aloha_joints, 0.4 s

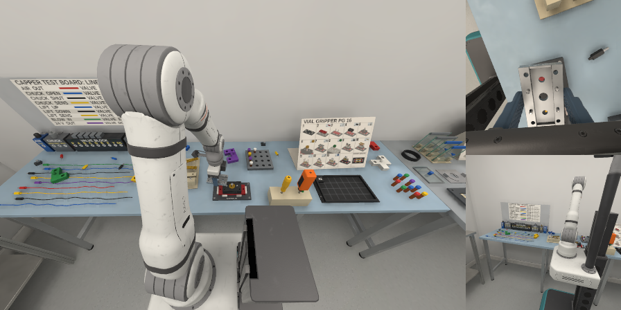R joints 100 17 132 1 32 -92, -1 -369 126, 1 0 -100, -14 -99 -1, 56. Torso joints 525. Base. Head -90 46. Camera -77 70 737, 0 -70 -72, -100 0 0
[1.741, 0.295, 2.304, 0.018, 0.550, -1.612, 0.51, 0.525, 0.000, 0.000, 0.000, -1.571, 0.800]

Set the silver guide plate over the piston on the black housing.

[1.908, 0.393, 2.263, -0.006, 0.490, -1.905, 0.42, 0.525, 0.000, 0.000, 0.000, -1.569, 0.800]
